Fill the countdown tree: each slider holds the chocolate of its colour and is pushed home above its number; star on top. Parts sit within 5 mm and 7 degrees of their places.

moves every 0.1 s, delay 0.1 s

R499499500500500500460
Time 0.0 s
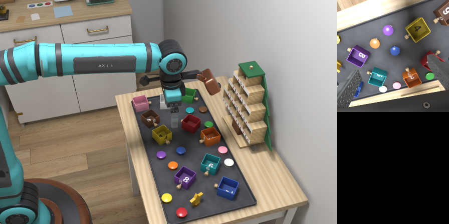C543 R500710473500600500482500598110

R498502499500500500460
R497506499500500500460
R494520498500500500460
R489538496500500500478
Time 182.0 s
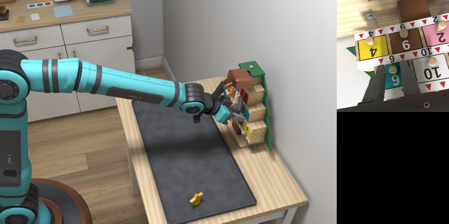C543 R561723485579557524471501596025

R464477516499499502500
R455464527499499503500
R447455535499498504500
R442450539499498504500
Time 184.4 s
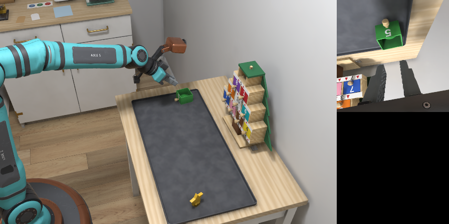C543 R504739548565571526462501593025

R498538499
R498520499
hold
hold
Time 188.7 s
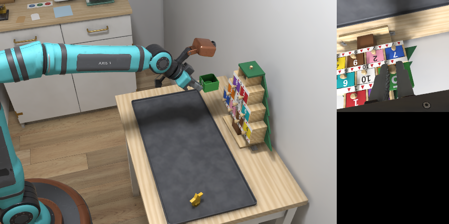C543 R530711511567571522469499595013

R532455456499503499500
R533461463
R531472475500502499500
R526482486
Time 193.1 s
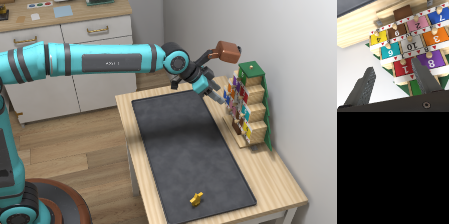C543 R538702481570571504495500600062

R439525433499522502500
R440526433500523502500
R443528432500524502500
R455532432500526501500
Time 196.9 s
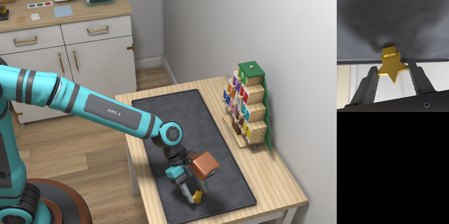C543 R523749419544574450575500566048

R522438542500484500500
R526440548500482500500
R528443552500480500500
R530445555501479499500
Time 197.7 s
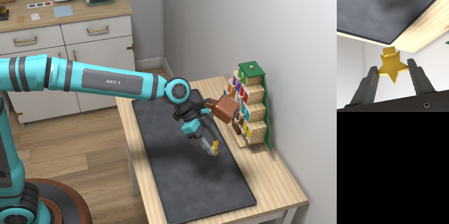C543 R539716447559575469545501589048

R532448558500478499500
R531448558500478500500
R531448558501478500500
R531448558501478500500
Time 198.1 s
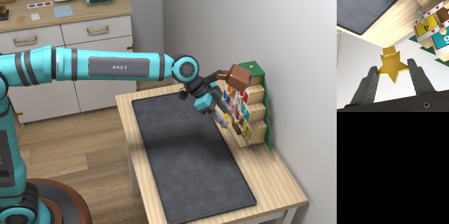C543 R548701464564575483525501597048

R532447557501478499500
R532448557501478499500
R532448557501478499500
R531449556501479499500
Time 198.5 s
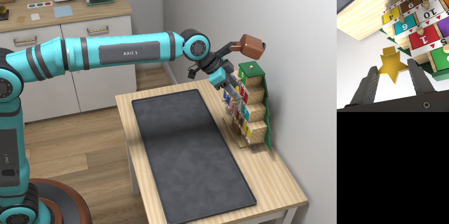C543 R558686481566575498503501600048

R531452555501479499500
R528462551501481499500
R524476545501483499500
R517491533500487500500
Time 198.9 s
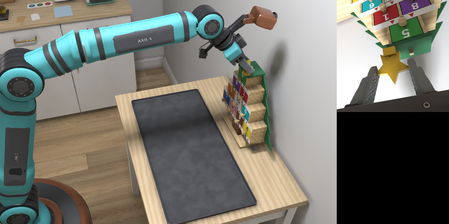C543 R567673497566575512482500598048

R511502520
R505505510
hold
hold
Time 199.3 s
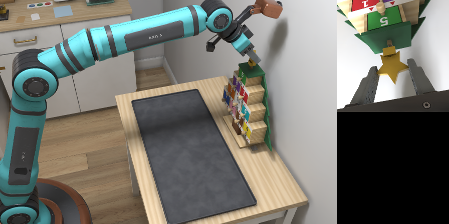C543 R571673504564575517474500596048

hold
hold
R499501499
R498504499
R498506499
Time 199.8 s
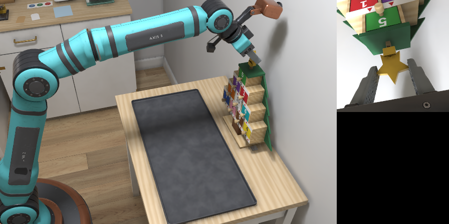C543 R571673504564575517473500596048

R498506499
R499507499
R499507500
R499508500
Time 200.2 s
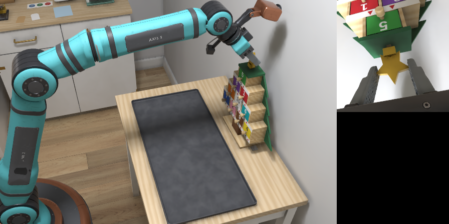C543 R571675504564575517473500596048

R499509500
hold
hold
R499504500500499501504
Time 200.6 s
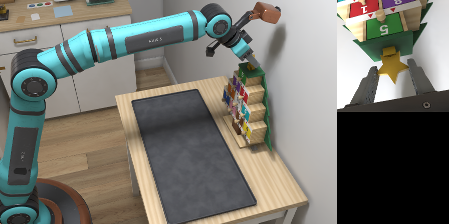C543 R571677504565574517473501596048

hold
hold
hold
R499504500500500501500
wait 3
R499501499
R499499499500500501518
hold
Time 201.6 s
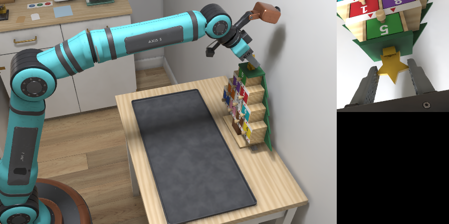C543 R571677504565574518473501596049

hold
hold
R498497499
R495495498
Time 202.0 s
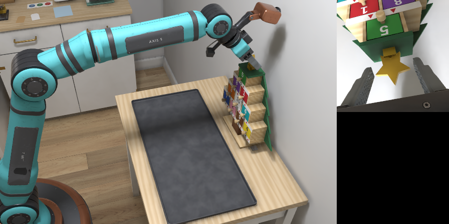C543 R571677504564575518473500596066

R491491497
R484485495
R476480493500500500540
R466478490500500500540
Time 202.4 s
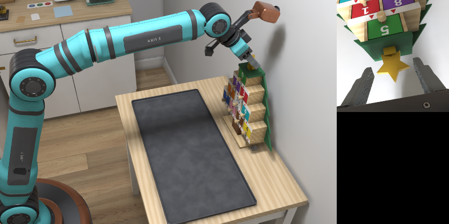C543 R569675503564575518473500596066

R457478487500500500540
R448480485500500500521
R442483483
R438487482
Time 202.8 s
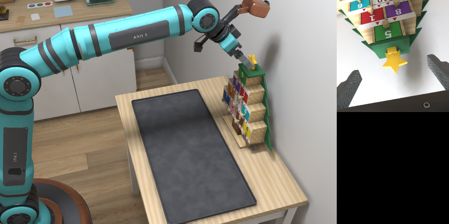C543 R556669500564575518473500596110

R437491482
R441493483
R447495485
R460496488
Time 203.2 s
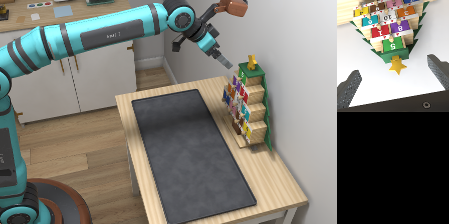C543 R539666495564574518473500596110

R472497492
R484498495
hold
hold
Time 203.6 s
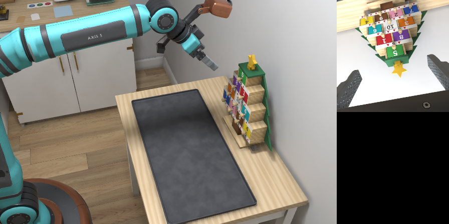C543 R530666492564575518473500596110

hold
hold
hold
hold
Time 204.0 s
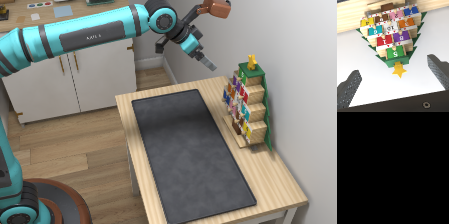C543 R530666492564575518473500596110

hold
hold
hold
hold
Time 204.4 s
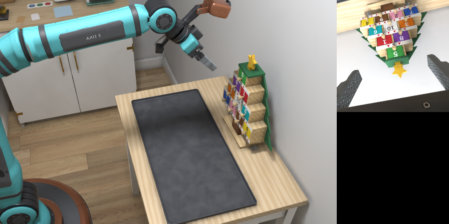C543 R530666492564575518473500596110

done
